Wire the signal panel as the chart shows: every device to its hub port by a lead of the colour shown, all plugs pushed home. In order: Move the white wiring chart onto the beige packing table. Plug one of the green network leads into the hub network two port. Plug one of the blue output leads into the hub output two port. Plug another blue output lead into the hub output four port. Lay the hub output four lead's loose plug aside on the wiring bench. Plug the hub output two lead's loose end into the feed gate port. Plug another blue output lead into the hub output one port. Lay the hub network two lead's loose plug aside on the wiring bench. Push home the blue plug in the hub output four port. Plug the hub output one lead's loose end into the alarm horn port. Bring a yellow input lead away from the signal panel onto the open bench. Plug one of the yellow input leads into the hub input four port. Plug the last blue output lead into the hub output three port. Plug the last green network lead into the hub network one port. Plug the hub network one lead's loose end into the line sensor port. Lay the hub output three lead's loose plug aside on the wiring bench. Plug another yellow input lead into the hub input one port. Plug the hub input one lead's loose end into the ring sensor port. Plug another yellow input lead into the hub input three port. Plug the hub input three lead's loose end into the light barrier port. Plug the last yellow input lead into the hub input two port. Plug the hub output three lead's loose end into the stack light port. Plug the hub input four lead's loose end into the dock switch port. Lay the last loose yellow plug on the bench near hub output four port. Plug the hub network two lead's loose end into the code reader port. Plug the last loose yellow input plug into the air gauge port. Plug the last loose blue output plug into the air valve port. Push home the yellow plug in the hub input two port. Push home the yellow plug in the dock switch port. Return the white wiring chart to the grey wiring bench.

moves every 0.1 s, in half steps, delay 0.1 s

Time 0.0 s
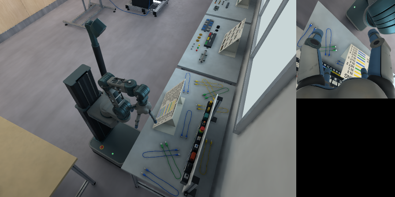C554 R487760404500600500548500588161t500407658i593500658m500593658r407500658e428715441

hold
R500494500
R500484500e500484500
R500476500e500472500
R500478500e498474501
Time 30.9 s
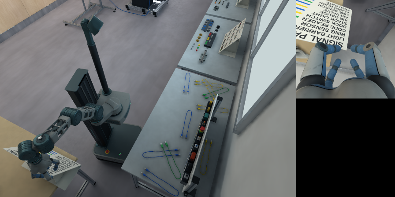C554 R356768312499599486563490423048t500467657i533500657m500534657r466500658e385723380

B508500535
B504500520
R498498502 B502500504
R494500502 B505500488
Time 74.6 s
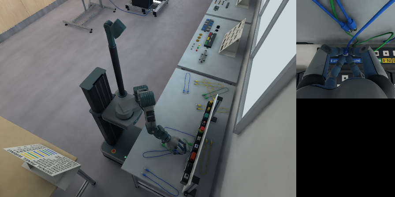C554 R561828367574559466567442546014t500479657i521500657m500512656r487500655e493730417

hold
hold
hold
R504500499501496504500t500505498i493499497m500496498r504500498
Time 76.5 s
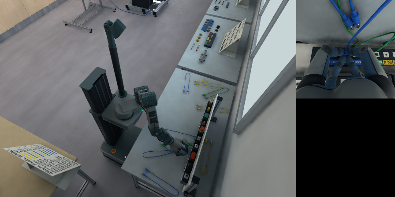C554 R565828365572564474567446551007t500482656i518500656m500508654r491500654e496730415

R511498496
R513496496
R516496497500500500500
R520494496
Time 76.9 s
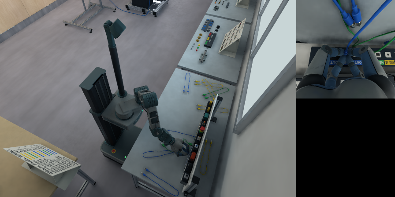C554 R567829364571565473568446550008t500482656i518500656m500508654r491500654e497730415

R523494494
R525494494t500523486i464499474m500470476r530500476
R524496496
Rt500524485i463500473m500469475r530500476
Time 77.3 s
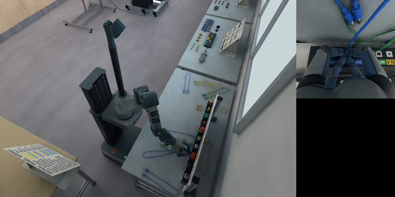C554 R568828364571566474568447550007t500482656i518500656m500508654r492500653e498730415

hold
Ri463500472m500469474r531500475
R522496497
R516496497
R510498499t500525484r531500474
R504498499
R500500500
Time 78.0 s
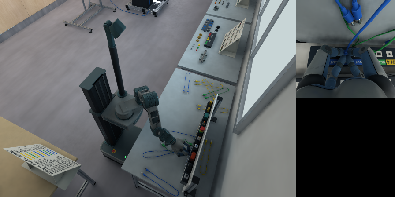C554 R568828364571565473568446550007t500482656i518500656m500508653r492500653e498730415

R497500503
R493500504
hold
hold
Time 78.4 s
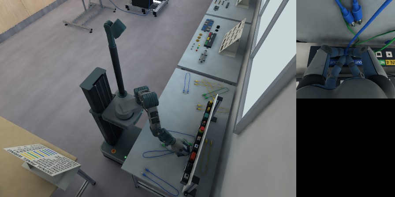C554 R568828364572564473567446551007t500482656i518500656m500508653r492500653e498730415

hold
Rt500513493i479500488m500483489r517500489
R496500501t500499500i499500500m500499500r499500500
R500500500t500498500i502500500m500502500r498500500
Rt500497500i504500500m500504500r496500500
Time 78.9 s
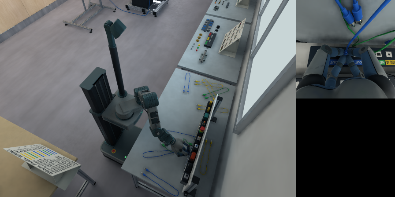C554 R568828364572564473567446551010t500481656i519500656m500509654r491500654e498730415

R502500499t500498499i503500499m500503499
hold
Rt500499500
R498500501
R492498503497502492500
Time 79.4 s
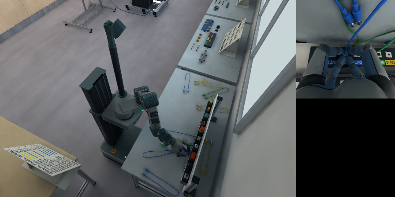C554 R567829364572565473567446551016t500477656i523500656m500512653r488500653e498730415

R487498506495506485500t500501500
R484498508492508482500t500502500i499500500
R484498509492508482500
R485496507492508482500
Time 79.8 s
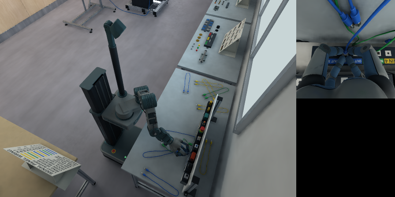C554 R565828365576557469564442550017t500478656i523500656m500513654r487500654e495732414

R485498507492508482500m500506501r494500501
R491498503t500498501i502500501m500509503r491500503
R496500501498502494500t500497501m500509503r491500503
Rt500497501m500507502r493500502
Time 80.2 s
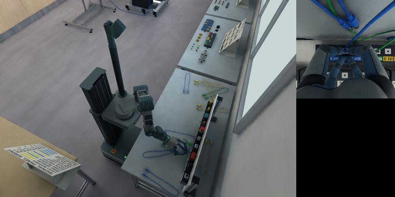C554 R563827366580546462560438550020t500478656i522500656m500517655r483500655e491736412

Ri502500501m500504502
R501498497m500503501r497500501
R507500496
R511502494
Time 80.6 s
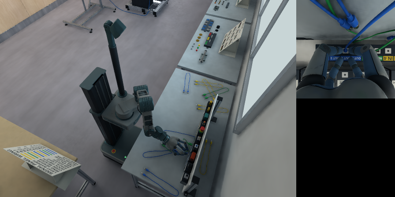C554 R563827366580545462559437550030t500476657i524500657m500524657r476500657e491737412

R513502494
R513502494
hold
R502500499
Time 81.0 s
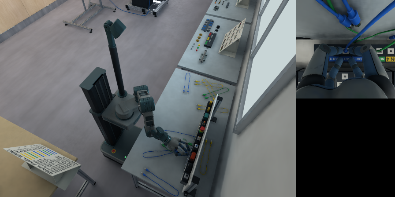C554 R565827365580545462559437550031t500476657i525500657m500525657r475500657e493737411

hold
Rt500504500i495500500m500496500r505500500
hold
Rt500504500i495500500m500495500r505500500
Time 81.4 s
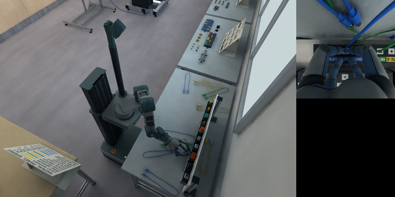C554 R566827365580546462559437550027t500477657i523500658m500523657r477500657e493737411

Rt500499500i499500500m500495500r505500500
Rt500501500i498500499m500499500r501500500
Rt500512494i480500490m500483491r517500491
Rt500523487i465500478m500470479r531500479
